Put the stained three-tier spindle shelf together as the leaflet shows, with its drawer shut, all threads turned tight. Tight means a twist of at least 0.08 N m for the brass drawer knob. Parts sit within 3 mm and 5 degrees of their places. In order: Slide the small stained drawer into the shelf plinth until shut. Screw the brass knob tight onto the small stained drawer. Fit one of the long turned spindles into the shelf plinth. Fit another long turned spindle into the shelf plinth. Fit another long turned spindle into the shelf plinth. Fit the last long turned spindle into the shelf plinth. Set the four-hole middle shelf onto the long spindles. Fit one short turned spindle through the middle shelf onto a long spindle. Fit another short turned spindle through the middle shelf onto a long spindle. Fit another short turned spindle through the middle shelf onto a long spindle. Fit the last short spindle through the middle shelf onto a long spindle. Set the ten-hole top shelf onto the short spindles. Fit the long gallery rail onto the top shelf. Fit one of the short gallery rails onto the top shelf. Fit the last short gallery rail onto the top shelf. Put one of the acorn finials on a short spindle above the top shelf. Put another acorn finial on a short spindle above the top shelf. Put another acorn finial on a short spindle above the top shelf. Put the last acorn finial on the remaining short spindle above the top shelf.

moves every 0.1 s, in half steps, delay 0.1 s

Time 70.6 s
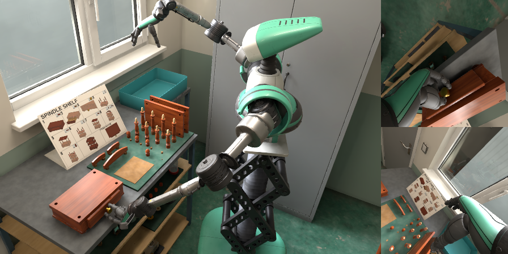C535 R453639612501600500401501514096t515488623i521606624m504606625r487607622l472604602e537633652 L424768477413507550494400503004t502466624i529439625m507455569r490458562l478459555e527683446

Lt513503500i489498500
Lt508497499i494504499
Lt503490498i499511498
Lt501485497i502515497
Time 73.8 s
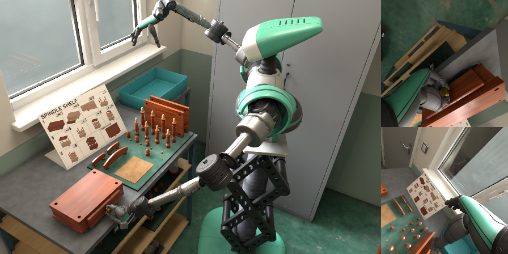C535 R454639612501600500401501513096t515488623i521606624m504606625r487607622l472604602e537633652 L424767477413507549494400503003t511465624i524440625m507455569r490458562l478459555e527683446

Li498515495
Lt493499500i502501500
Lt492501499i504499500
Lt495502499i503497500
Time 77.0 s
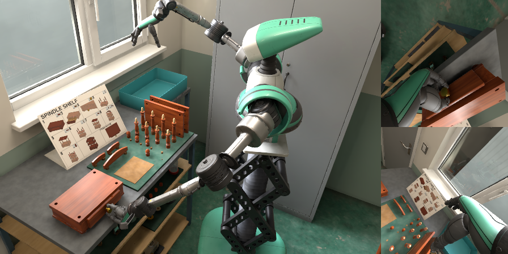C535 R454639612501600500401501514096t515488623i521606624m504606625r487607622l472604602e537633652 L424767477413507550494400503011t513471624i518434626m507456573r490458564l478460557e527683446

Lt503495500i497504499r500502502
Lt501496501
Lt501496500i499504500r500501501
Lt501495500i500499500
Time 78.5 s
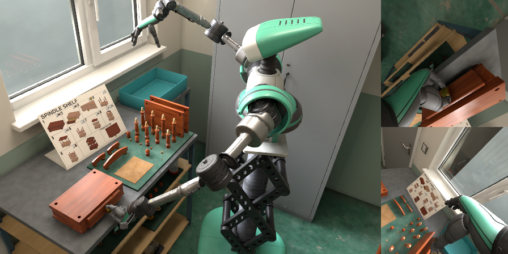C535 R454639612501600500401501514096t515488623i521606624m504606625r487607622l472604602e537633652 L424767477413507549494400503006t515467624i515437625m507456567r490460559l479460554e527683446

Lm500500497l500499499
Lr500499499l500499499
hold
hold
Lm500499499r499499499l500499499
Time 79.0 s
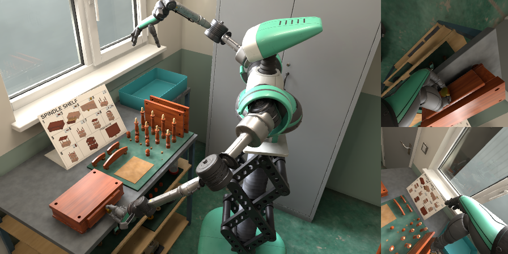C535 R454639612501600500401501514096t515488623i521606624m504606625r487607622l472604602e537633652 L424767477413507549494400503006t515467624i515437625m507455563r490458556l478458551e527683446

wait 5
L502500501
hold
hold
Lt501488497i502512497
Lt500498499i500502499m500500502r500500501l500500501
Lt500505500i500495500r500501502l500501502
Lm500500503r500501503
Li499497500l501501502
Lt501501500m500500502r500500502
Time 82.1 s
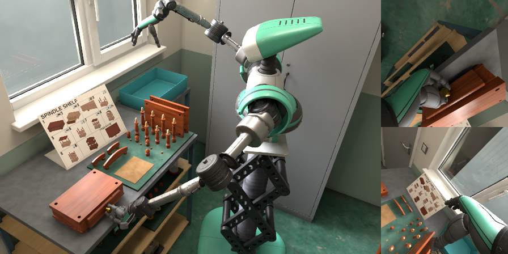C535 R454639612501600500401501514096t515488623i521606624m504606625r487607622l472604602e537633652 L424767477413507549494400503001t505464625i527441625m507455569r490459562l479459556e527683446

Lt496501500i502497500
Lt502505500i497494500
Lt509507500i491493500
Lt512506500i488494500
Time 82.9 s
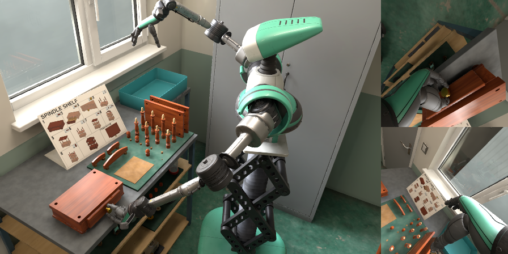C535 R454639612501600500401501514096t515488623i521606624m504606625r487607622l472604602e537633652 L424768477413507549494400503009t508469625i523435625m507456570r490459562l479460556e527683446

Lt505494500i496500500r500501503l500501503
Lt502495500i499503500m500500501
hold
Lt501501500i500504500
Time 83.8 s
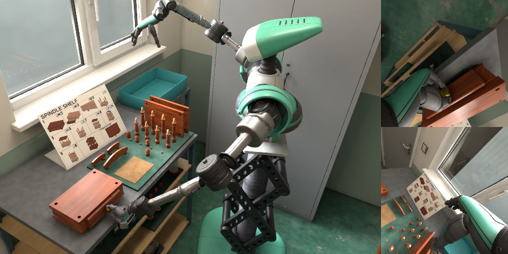C535 R454639612501600500401501514096t515488623i521606624m504606625r487607622l472604602e537633652 L424767477413507549494400503005t515467624i515437625m506456572r490460564l479461558e527683446

Lm500500497r500500497l501499497
Lm500500497r500500497
Lm500500497r500500497l500500498
Lm500500497r500500497l500500498
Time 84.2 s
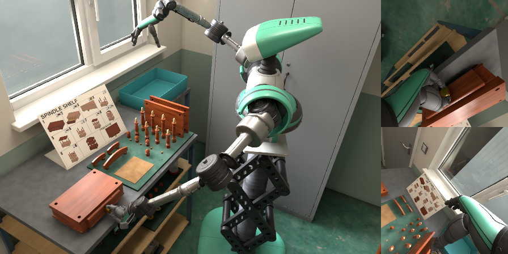C535 R454639612501600500401501514096t515488623i521606624m504606625r487607622l472604602e537633652 L424767477413507549494400503005t515467624i515437625m506456568r490460561l479460555e527683446

hold
Lm500500497r500499498l500499498
hold
hold
Lt501489497m500499498r500499499l500499499
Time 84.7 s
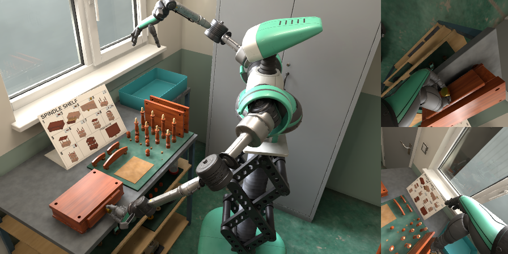C535 R454639612501600500401501514096t515488623i521606624m504606625r487607622l472604602e537633652 L424767477413507549494400503006t515467624i515437625m507455563r490459557l478459551e527683446

hold
hold
Lr499499499
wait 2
Lt501493498i501507498m500500501r500501501l500500501
Lt500504500i500496500m500500502r500501502l500501502
Lt500505500i500495500m500500503r500501503
Ll501501502
Lt501502500i499498500m500500502r500500502
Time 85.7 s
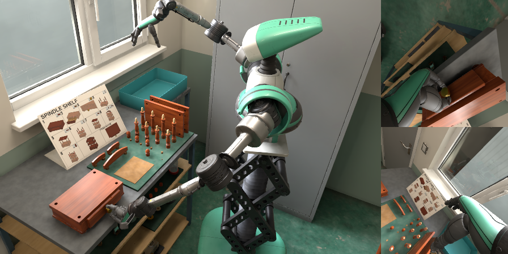C535 R453639612501600500401501514096t515488623i521606624m504606625r487607622l472604602e537633652 L424768477413507549494400503011t514470624i515434625m507455565r490459558l478459553e527683446

Lm500500502r500500502l501500502
Lt502499500i500501500
Lt501494499i501505499m500500502
Lt501488498i502512498r500500501
Lt500484497i502515497
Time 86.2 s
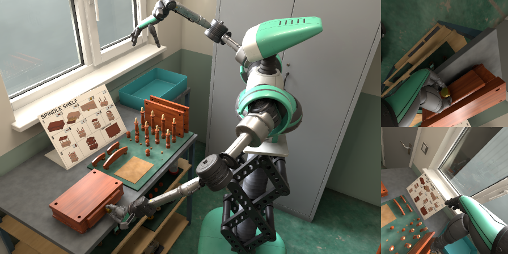C535 R454639612501600500401501514096t515488623i521606624m504606625r487607622l472604602e537633652 L424768477413507549494400503009t516469624i515435624m507455568r490459561l479460555e527683446

Lt497486497i502514497l500500501
Lm500500501r500500501
Lt497486496i503514496
Lt498485496
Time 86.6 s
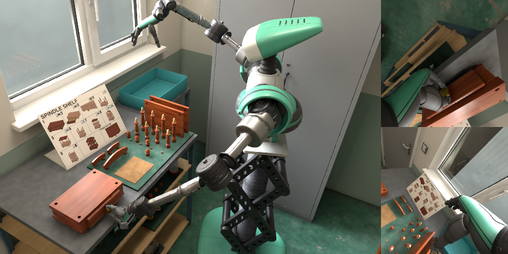C535 R454639612501600500401501514096t515488623i521606624m504606625r487607622l472604602e537633652 L424768477413507549494400503006t514467624i516437625m507455569r490459562l478460556e527683446

Lt498484496i504514496
Li504514495
Lt499483496i503515495
Lt500483496i501515495
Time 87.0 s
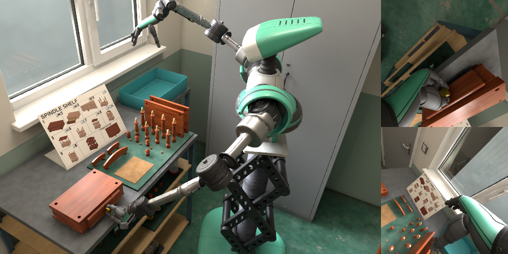C535 R454639612501600500401501514096t515488623i521606624m504606625r487607622l472604602e537633652 L424767477413507549494400503003t509465624i523439625m507455569r490459563l478460556e527683446

Lt501483497i499515496
Lt495497500i502502500
Lt495499500i504500500
Lt496500499i504498499
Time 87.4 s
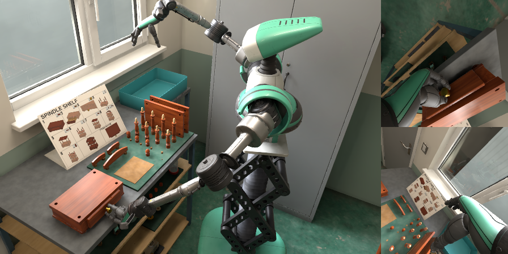C535 R454639612501600500401501514096t515488623i521606624m504606625r487607622l472604602e537633652 L424768477413507549494400503002t503464625i526441625m507455569r490459563l478460556e527683446

Lt500503499i500496499
Lt507506500i494493500
Lt512507500i488493500
Lt513505500i488496500
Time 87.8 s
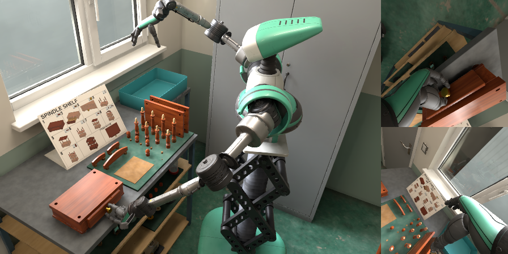C535 R454639612501600500401501514096t515488623i521606624m504606625r487607622l472604602e537633652 L424768477413507550494400503008t505467624i525435625m507455569r490459563l478460556e527683446

Lt509500499i493502500
Lt504492498i498509499
Lt501486497i501514497
Lt498486497i502514497
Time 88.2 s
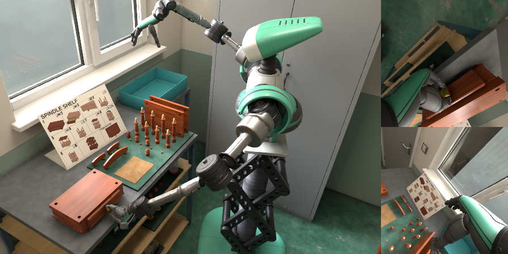C535 R453639612501600500401501514096t515488623i521606624m504606625r487607622l472604602e537633652 L424768477413507549494400503007t515467624i515437625m507455569r490459563l478460556e527683446

Li502513496
Lt498487496i503513496
Lt498486496i503514496
Lt498485496i504514496
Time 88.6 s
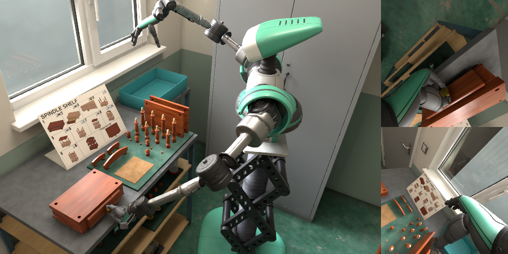C535 R453639612501600500401501514096t515488623i521606624m504606625r487607622l472604602e537633652 L424768477413507549494400503006t514467624i516437625m507455569r490459563l478460556e527683446

Lt498484496i504514495
Lt498483496i503515495
Li502515495
Lt501483497i501515496
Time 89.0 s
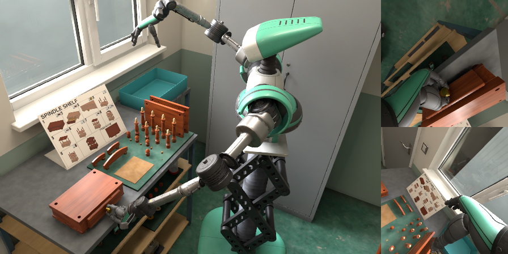C535 R454639612501600500401501514096t515488623i521606624m504606625r487607622l472604602e537633652 L424767477413507549494400503003t508465624i523439625m507455569r490459563l478460556e527683446

Lt504487498i500512497
Lt501491499i499508498
Lt496497499i502502499
Lt494500499i504499499
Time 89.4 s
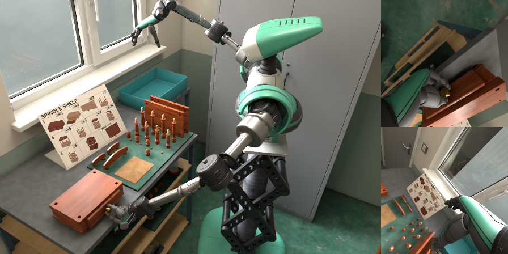C535 R454639612501600500401501514096t515488623i521606624m504606625r487607622l472604602e537633652 L424767477413507549494400503002t505464625i526441626m507455569r490459563l478460556e527683446

Lt497501499i501497499
Lt503505500i495494500
Lt510507500i490493500
Lt512506500i488494500
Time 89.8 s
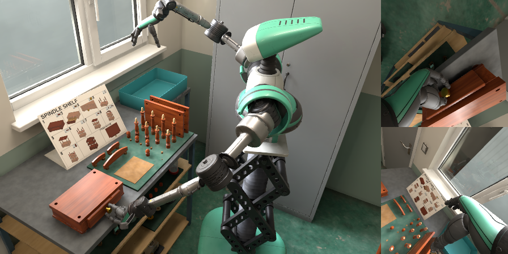C535 R453639612501600500401501514096t515488623i521606624m504606625r487607622l472604602e537633652 L424768477413507550494400503006t503467624i525436625m507455569r490459563l478460556e527683446

Lt499499500i501501500
Lt502501501i498501501m500501503r500500502l500500501
Lt505503500i497500501m499501505r500501503l500500502
Lt506504499r500500502
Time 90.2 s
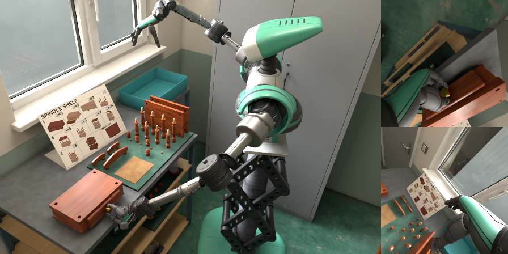C535 R454639612501600500401501514096t515488623i521606624m504606625r487607622l472604602e537633652 L424768477413507549494400503010t509470625i520434626m507456571r490459564l478460557e527683446

Lt505501500i497500500r500500502l501501502
Lt502495500i499506500m500500501
Lt501495500
Lt500494500i500507500
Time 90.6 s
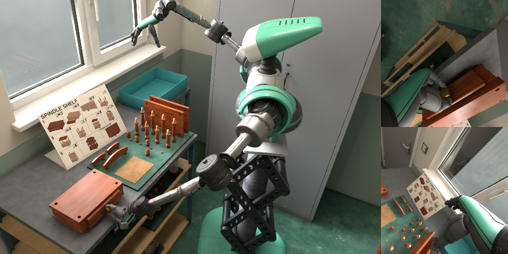C535 R454639612501600500401501514096t515488623i521606624m504606625r487607622l472604602e537633652 L424768477413507549494400503009t515470625i515436626m506457574r490460566l479461559e527683446

Lt500498500i500504499
Lt500494498i501508497m500500499r500500499
Lt501489497i502512496m500500497r500500497l500500497
Lt501488496i502513496
Lm500500497r500500497
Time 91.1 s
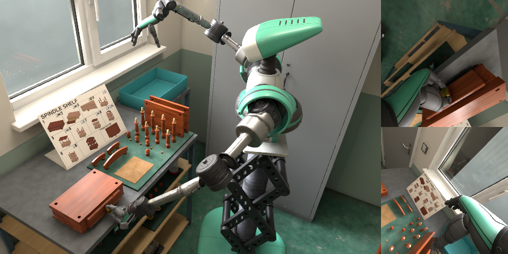C535 R453639612501600500401501514096t515488623i521606624m504606625r487607622l472604602e537633652 L424768477413507550494400503006t515468624i515438626m506456572r490460564l479461557e527683446

Lm500500497r500500497l501499498
Lm500500497r500500497l501499498
hold
Lm500500497r500500497l500500498
hold
Lm500500497r500499497l500500498
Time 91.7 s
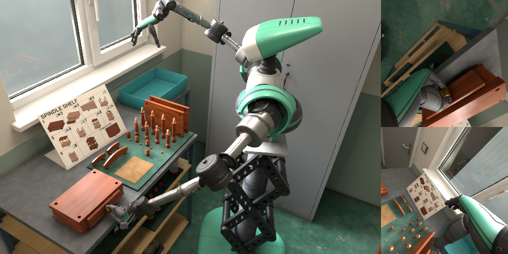C535 R453639612501600500401501514096t515488623i521606624m504606625r487607622l472604602e537633652 L424768477413507549494400503006t515468624i515438626m506456567r490460559l479460554e527683446

hold
Lm500500497l500499499
Lr500499499l500499499
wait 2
Lm500499499r499499499l500499499
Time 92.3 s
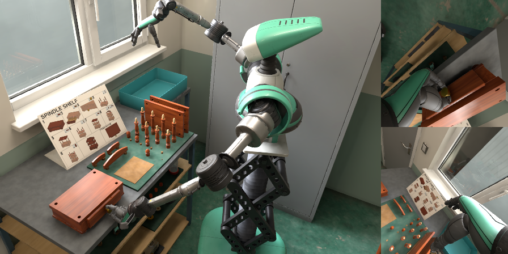C535 R453639612501600500401501514096t515488623i521606624m504606625r487607622l472604602e537633652 L424768477413507549494400503006t515468624i515438626m506455563r490458556l478458551e527683446

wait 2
Lt501490497i502510497m500500501r500500501l500500501
Lt500501500i500499500m500501502r500501502l500501502
Lt500505500i500495500m500501503r500501503
Li499496500m500500503l501501502
Lt501503500r500500502
Lm500500502
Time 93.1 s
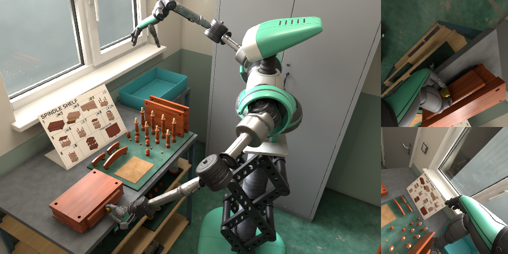C535 R454639612501600500401501514096t515488623i521606624m504606625r487607622l472604602e537633652 L424768477413507549494400503012t515472624i515434626m506456566r490459559l478459553e527683446

Lr500500502l500500501
Lt501496499i500504499m500500502
Lt501490498i501510498l500500501
Lt500485497i502515497
Lt497486497i502515497r500500501l501500501
